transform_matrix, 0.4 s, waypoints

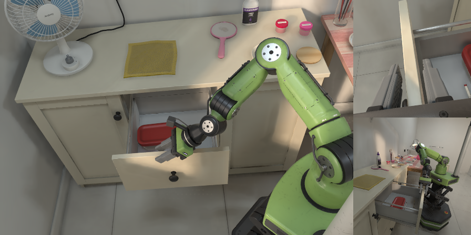R 489 221 197, 56 56 -61, 71 -71 0, 34. Camera -32 565 1139, 48 -40 -78, -72 -69 -9
matrix: 0.435 0.706 0.560 0.489 0.432 -0.709 0.557 0.221 0.790 0.000 -0.613 0.197; gripper: 0.034

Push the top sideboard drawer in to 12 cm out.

matrix: 0.435 0.705 0.560 0.502 0.432 -0.709 0.557 0.209 0.790 0.000 -0.613 0.197; gripper: 0.025
